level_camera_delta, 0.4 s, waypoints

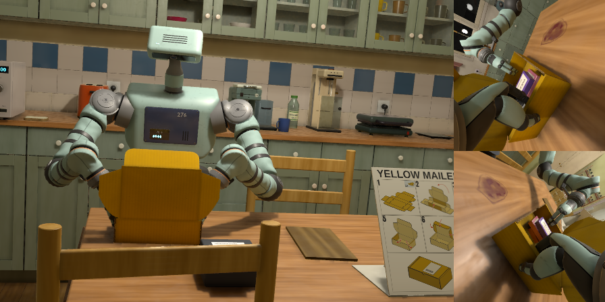R -270 425 1444, 4 98 -19, 98 0 19, 3, tips 14 32 104, 16 48 105, 4 48 104. L -51 412 1474, 5 95 -31, 99 -1 13, 6, tips 13 -30 104, 18 -48 105, 3 -49 104. Base. Camera 460, 1 14 99, 100 -8 0

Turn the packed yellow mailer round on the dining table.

R502500500500500500497t503528485i501480490m500491496 L501500500500500500494t501490497i500508497m500503499 B499493508
